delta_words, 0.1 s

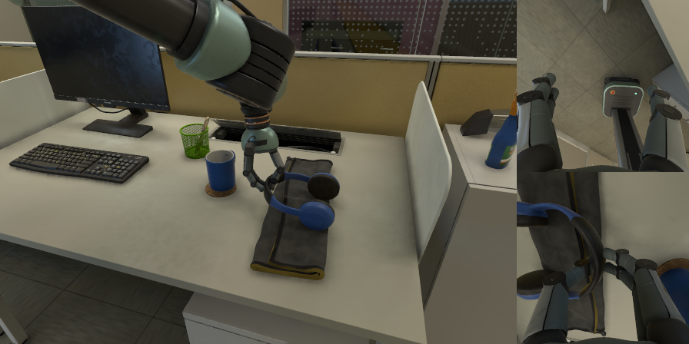R 3 449 684, 9 98 -18, -97 13 22, 6, tips 0 -15 146, 12 7 145, -12 7 145. L -893 380 516, 0 100 0, 89 0 45, 126, tips 0 75 145, 12 -74 147, -12 -74 147. Camera 1272, -2 52 86, 100 3 0

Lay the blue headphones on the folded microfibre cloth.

R left 8 down 14 away 1 ccw 3 close 6t500528484i500487494m500485494 L right 0 tipaway 0
